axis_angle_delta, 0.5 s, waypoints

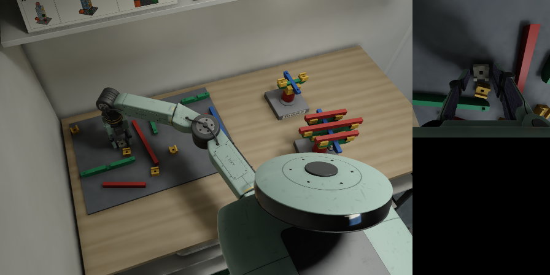R 808 351 39, -1 0 -100, 14 -99 0, 46. Base. Camera -95 323 1250, 54 -20 -81, -33 -94 1

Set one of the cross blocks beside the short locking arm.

position: 0.0 0.0 -0.9; rotation: 0.70 -0.71 0.03 0.1
